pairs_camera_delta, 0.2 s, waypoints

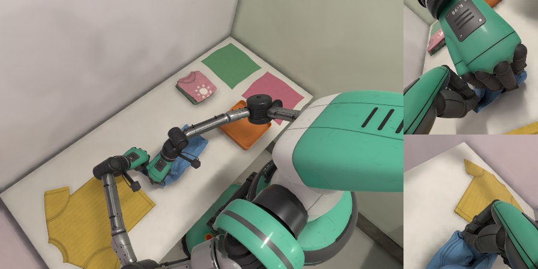R -157 179 929, -11 46 88, -64 64 -42, 0, tips 13 44 124, 22 48 125, 3 50 126, -13 47 122, -27 49 109. L -233 130 942, -8 45 89, -62 68 -40, 0, tips 14 -44 124, 21 -50 126, 4 -51 127, -12 -47 122, -28 -49 109. Base. Camera 992, 10 -46 -88

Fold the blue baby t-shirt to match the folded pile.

R: position x=+6 y=-19 z=-7 rotation rx=-1.6 ry=-1.2 rz=+0.5 thumb thumb_x=+4 thumb_y=+20 thumb_z=-9 index index_x=-2 index_y=-9 index_z=-4 middle middle_x=+2 middle_y=-6 middle_z=-3 ring ring_x=+0 ring_y=+0 ring_z=+0 little little_x=+0 little_y=+0 little_z=+0 | L: position x=+5 y=-18 z=-5 rotation rx=+1.9 ry=+1.6 rz=-0.6 grip=+1 thumb thumb_x=+4 thumb_y=-20 thumb_z=-8 index index_x=-1 index_y=+12 index_z=-5 middle middle_x=+1 middle_y=+8 middle_z=-4 ring ring_x=+0 ring_y=+0 ring_z=+0 little little_x=+0 little_y=-1 little_z=+0 | base forward=+0 left=+0 turn_left=+0.0
